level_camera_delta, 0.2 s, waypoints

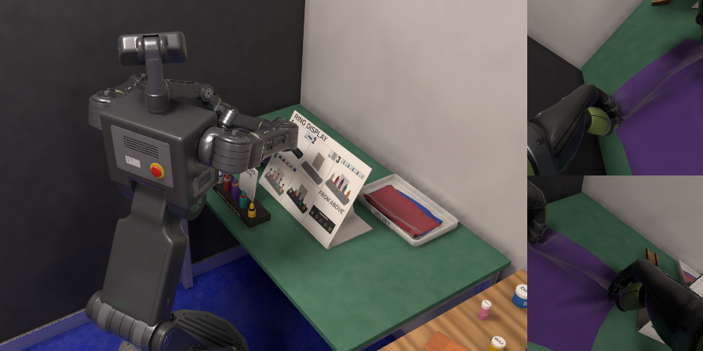R -38 1288 1908, -4 100 9, 86 -1 51, 0, tips 16 40 124, 21 54 124, 5 49 121, -12 55 122, -27 57 109. L -126 1306 2091, -1 100 2, -90 0 -44, 0, tips 16 -39 124, 22 -53 124, 4 -50 121, -13 -55 122, -27 -57 109. Base. Camera 1347, 0 59 81, 100 -1 0

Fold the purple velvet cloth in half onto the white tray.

R502496500500500500500t501505498i500493497m499499499r500500500l500500500 L498487498500502500500t501494498i499505498m500502499r500500500l500500500 B500500500
